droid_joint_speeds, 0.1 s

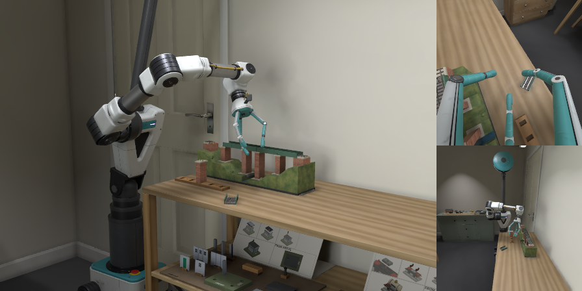R joints 143 1 -104 85 -85 97 46, 605 69 986, 50 -34 -80, -79 -56 -25, 68, tips 0 -40 200, 35 20 200, -35 20 199. Torso joints 164. Camera 1770 -1704 1390, -59 79 -18, 80 60 0

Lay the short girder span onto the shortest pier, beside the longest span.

[-0.23, -0.01, -0.21, 0.11, 0.01, 0.16, -0.70, 0.61, 0.000, 0.000, 0.000, 0.000, 0.000, 0.000, 0.000, 0.000, 0.000, 0.000]
